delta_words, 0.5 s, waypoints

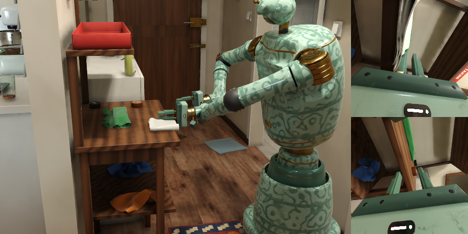R 20 520 1754, -98 9 -20, -9 -100 -1, 44. L -67 516 1582, -98 0 -18, 1 -100 -5, 13. Base. Camera 1324, 0 31 95, 100 0 0

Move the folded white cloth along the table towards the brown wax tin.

R up 1 L right 19 up 27 away 2 tipaway 10 tipleft 2 open 4 B500500500
